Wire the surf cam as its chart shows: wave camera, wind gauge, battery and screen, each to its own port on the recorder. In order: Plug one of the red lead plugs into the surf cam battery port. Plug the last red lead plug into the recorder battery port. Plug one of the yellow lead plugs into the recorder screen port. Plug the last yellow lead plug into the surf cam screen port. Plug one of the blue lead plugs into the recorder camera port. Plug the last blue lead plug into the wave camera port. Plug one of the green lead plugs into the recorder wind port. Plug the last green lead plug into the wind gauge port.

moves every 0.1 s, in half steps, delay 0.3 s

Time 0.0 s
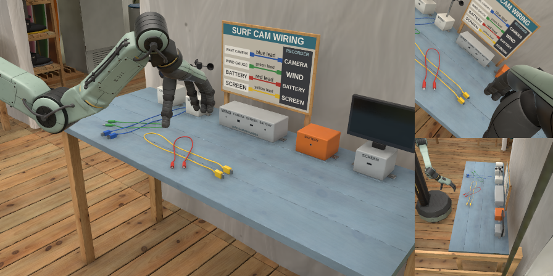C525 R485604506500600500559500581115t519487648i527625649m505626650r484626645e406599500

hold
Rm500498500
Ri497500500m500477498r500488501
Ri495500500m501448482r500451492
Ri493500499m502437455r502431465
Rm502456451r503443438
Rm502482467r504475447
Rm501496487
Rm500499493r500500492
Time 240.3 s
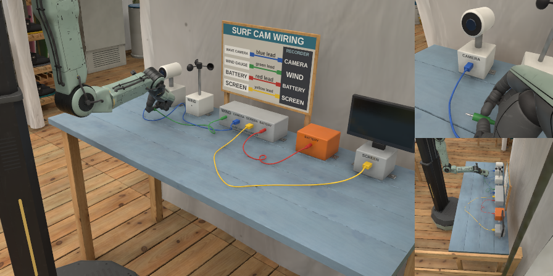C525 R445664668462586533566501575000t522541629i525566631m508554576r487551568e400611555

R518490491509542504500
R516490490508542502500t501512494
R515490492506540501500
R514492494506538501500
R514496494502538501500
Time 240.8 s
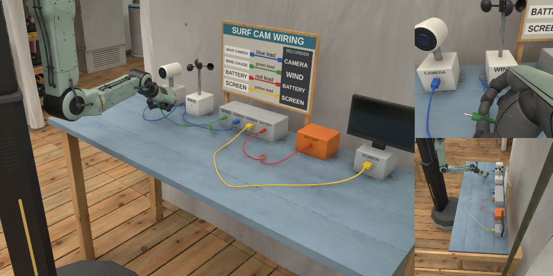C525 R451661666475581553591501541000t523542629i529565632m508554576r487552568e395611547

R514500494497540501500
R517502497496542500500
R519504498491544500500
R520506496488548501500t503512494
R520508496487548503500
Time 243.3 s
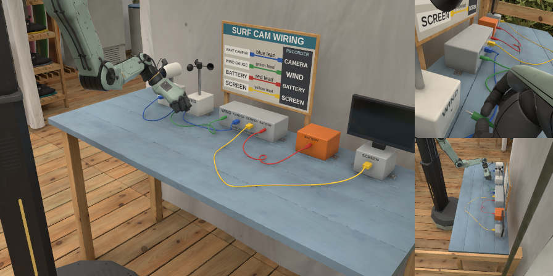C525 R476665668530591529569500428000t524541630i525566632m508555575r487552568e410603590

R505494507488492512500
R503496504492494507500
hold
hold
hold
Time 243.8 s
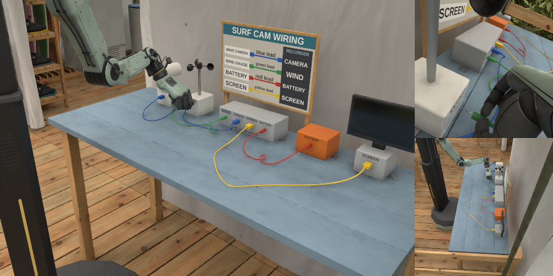C525 R476664670518596520574500433000t524541630i525566632m508555575r487552568e413601595

hold
R506500505498498499500
R511500510
R511500510500498500500
R509500509
R507500508
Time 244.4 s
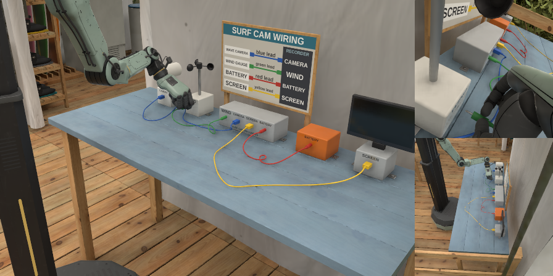C525 R477664670517597519575500434000t524541630i525566632m508555575r487552568e413600596

R505500507
R504498506
R505496507
Rt500507496
Rt500508496i501494496
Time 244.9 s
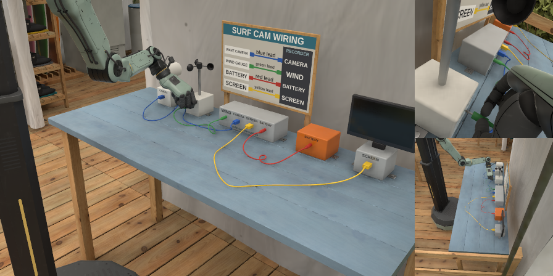C525 R479664673516597519576500435000t524541630i525566632m508555575r487552568e415598599

Rt500509496i502492496
Rt500510495i502491495
Rt501511494i502490494
Rt501512494i502489493
Rt501514493i502487492
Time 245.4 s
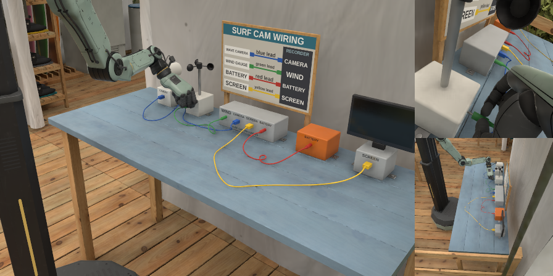C525 R480664674517597519576500435000t523541629i525566632m508555575r487552568e415598600

R502500505t502518490i503483489m500499501
R504498509i503484490
R505498512i504483489
R506498514
R509498518
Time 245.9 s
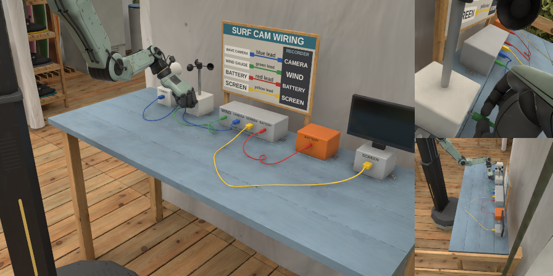C525 R480664674517597519576500435000t523541630i525566632m508554575r487552568e415598600

R511498519
R510496521
R510496521
hold
hold
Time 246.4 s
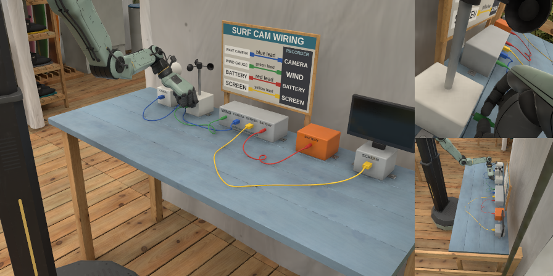C525 R481664675516597518576500434000t521541629i524566632m508554576r487552568e416596602

hold
hold
hold
hold
hold
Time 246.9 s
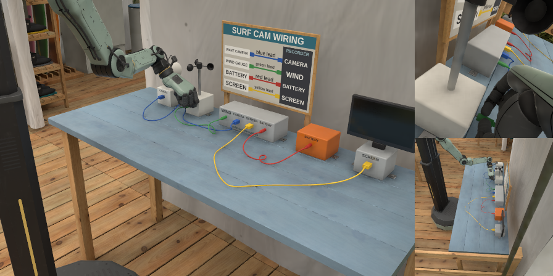C525 R482664676516597518575500434000t520542629i524566632m508554576r487552568e417595603

hold
R503496513
R500498509
R499498511
R500498513
R503496513
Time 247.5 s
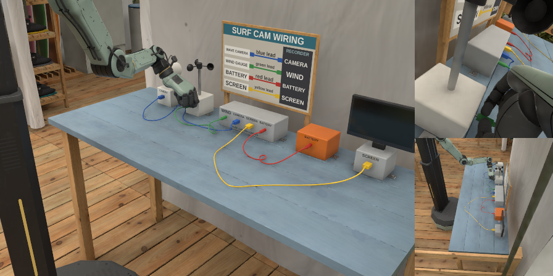C525 R482664676517597518575500434000t520543629i524567632m508554576r487552568e417596603

R506496514
R505496516
R505496518
R506496519
hold
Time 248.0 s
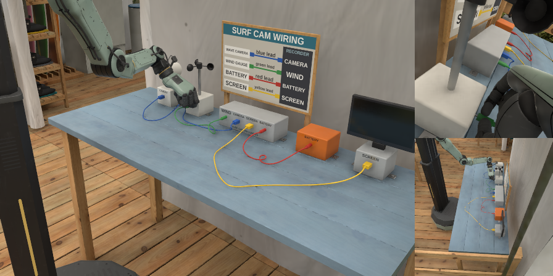C525 R482664676517597518575500434000t520543629i524567632m508554576r487552568e417595603

R506494519
hold
hold
hold
R501498507t504515492i504483489m500501499
